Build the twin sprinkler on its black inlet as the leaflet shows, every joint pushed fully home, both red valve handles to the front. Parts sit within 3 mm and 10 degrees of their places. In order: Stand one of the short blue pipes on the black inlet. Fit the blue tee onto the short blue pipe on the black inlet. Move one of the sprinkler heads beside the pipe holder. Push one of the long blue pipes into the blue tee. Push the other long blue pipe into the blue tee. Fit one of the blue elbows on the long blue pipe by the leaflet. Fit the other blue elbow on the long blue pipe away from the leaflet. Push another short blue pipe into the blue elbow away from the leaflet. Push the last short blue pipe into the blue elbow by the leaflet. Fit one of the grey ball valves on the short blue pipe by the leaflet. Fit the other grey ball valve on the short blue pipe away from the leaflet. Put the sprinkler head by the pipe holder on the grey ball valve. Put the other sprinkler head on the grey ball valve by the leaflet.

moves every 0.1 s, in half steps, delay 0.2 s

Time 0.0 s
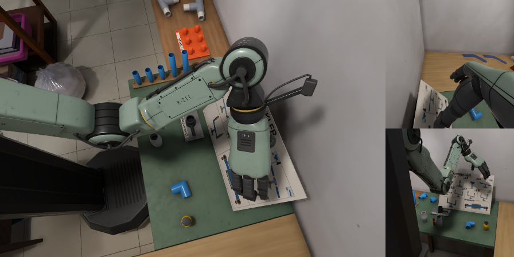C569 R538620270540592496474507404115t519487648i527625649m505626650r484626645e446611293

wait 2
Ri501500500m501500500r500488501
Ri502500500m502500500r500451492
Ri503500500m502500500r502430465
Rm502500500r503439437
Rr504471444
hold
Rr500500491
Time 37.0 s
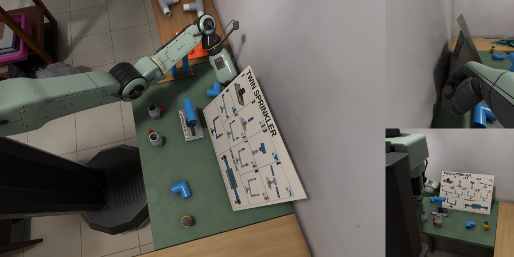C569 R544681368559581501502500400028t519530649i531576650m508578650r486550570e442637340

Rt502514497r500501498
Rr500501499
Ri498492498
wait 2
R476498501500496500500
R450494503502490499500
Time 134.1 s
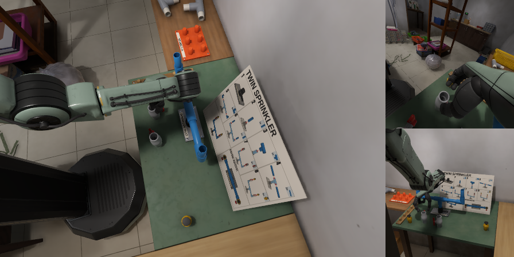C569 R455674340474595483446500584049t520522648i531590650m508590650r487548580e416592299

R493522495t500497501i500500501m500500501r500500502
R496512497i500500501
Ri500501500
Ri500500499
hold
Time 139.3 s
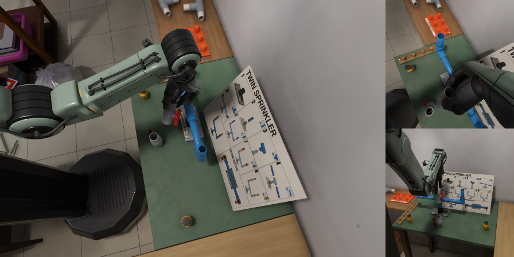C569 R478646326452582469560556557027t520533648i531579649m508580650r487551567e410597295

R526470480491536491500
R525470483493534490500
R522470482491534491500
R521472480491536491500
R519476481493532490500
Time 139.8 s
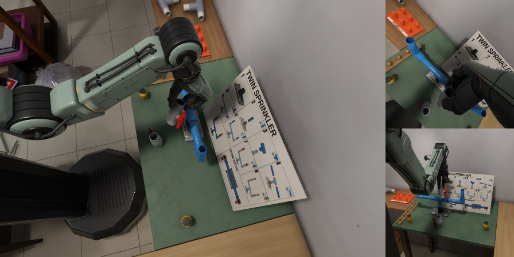C569 R485638321450584480580553528027t520533648i531579649m508580650r487551567e412596295

R512484489496518493500
hold
R500500500
R500500500498500501500
hold
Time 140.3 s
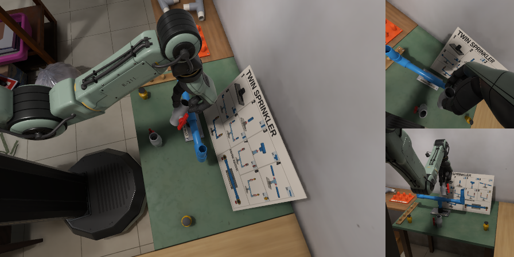C569 R489633318452587486586549510027t520533648i531579649m508580650r487551567e413595294

R501498497500502500500
R508488489497514495500
R516478483495530491500
R519474479495536489500
R518476477495534489500
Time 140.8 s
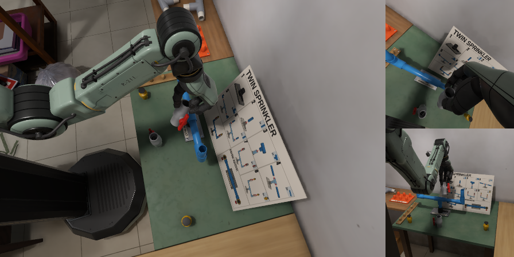C569 R490632317453587488588548502027t520533648i531579649m508580650r487551567e413595294

R517476476495534487500
R515478477495536487500
R513480477495534487500
R515480477495534487500
R512482476495534487500
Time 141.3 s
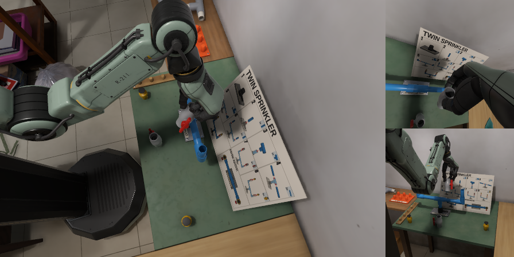C569 R495626311462592500588536469027t520533648i531579649m508580650r487551567e413595294

R512482476495534487500
R510484475494534485500
R508486476496534484500
R506488477496532484500
R507488474496532484500
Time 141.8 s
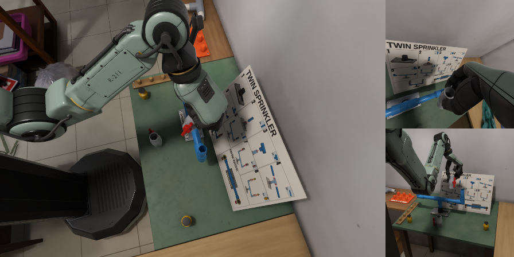C569 R499621304477597507577523440027t520533648i531579649m508580650r487551567e413595293

R505490475498534483500
R502492474497534481500
R501494472497532481500
R501494472497532481500
R500498473497532481500
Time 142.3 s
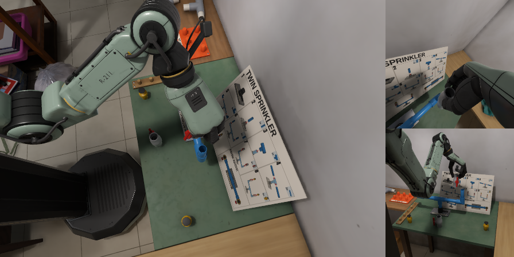C569 R501618297496600509556510418027t520533648i531579649m508580650r487551567e410597293

R498500474497530481500
R498502474498530479500
R496506475499528480500
R494516480498520488500
R498520488498512492500
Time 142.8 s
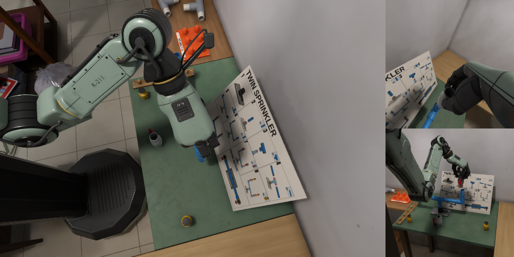C569 R502618289518598506530500405027t520533648i531579649m508580650r487551567e405600292

R500514496500506496500
R500506500499502498500
R500500500
hold
hold
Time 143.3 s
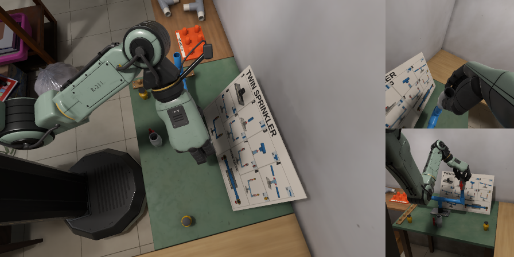C569 R502622287524597503522498402027t520533648i531579649m508580650r487551567e402602291

R500502500
R501506502499498503500
R500508500
R500510500500500500500
R498512501
R498510501
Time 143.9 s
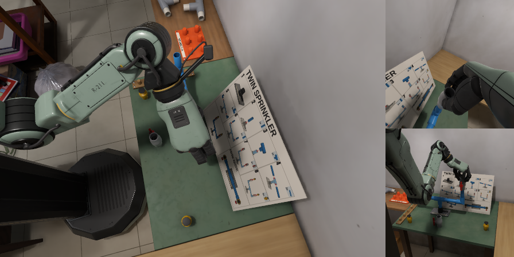C569 R502623287523597503523497403027t520533648i531579649m508580650r487551567e402602291

R500506500
hold
hold
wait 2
R500508500t502524493i498488497m500488495r500500501
R500516500t503533488i497483495m500483493
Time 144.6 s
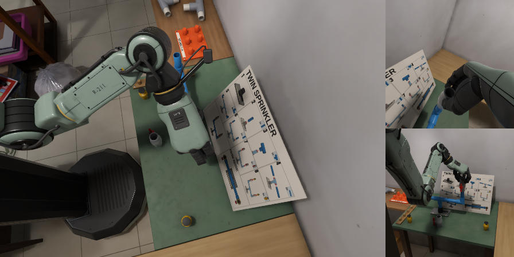C569 R502625287523597503522497403027t520533648i531579649m508580650r487551567e401603291

R498520501t503534488
R500520500
R500522500
R498524501
R498526501
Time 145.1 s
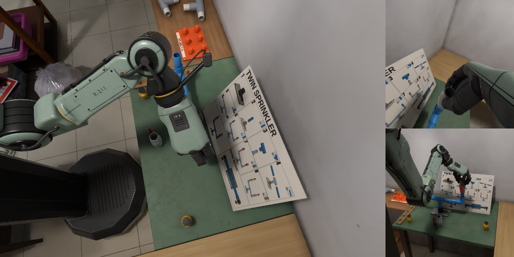C569 R502628287524597503522497403026t520534648i530579649m508579650r486551568e400603290

R499528503
R499524503
hold
hold
R499516503
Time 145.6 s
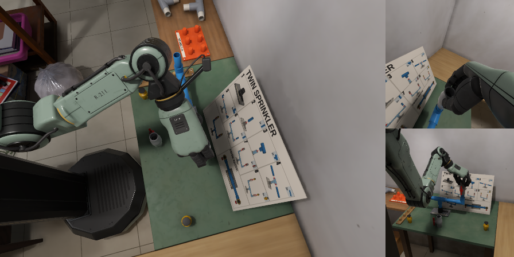C569 R502631287524597503522497403026t520535648i530579649m508579649r486551568e399604290

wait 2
R499506503
R499496503
hold
R500498500
hold
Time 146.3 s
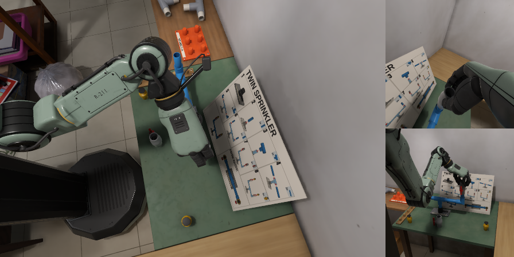C569 R502631287524597503522497403026t520534648i530579649m508579649r486551568e399604290

R500500500
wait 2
R500498500t502525492i499487496m500487495
Rt501509498i500496499m500495499
Rt500499500i500501500m500501500
R500498500
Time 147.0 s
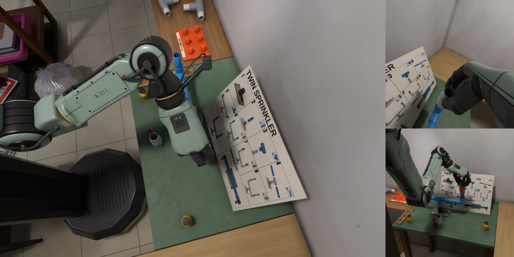C569 R502631287523597503522497403027t520534649i531579649m508579650r486551568e399604290

Ri499501500
Rt500500499i499501500m500501500
Rt500498500i500503500m500503500
R498496501t500493500i500507500m500507500r500499503
R493478499t500489500i501510500m500510500r500498507
R485458501i500509500r500497508
R468454508500502500500i500504500m500504500r500498508
R449466515500506500500i500501500
